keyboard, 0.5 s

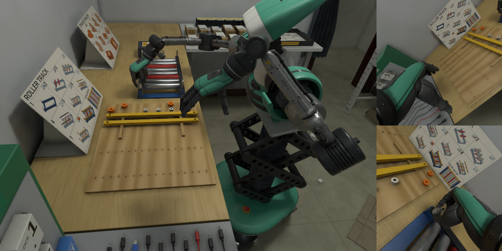R -218 636 1125, -1 100 -1, -88 -1 -48, 6, tips 15 32 124, 16 60 125, 7 45 63, -10 43 56, -22 42 51. L 65 408 591, 0 100 0, 100 0 -5, 96, tips 15 12 123, 21 -106 124, 4 -106 125, -13 -107 122, -28 -104 102. Base. Camera 710, 3 62 78, 100 -4 0

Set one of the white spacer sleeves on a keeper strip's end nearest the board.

R> z6 thumb 0 -9 2 index -1 10 2
